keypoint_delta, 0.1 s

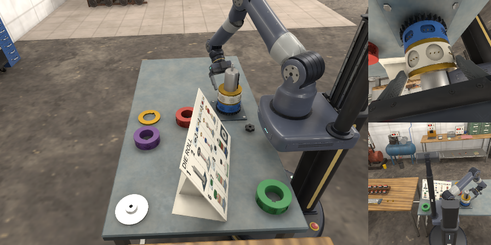R 192 678 1070, 25 64 -72, 94 1 34, 110. Base. Camera 815, -2 65 76, 100 4 0

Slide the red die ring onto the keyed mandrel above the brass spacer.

R491491525500500500500501499 B500500500
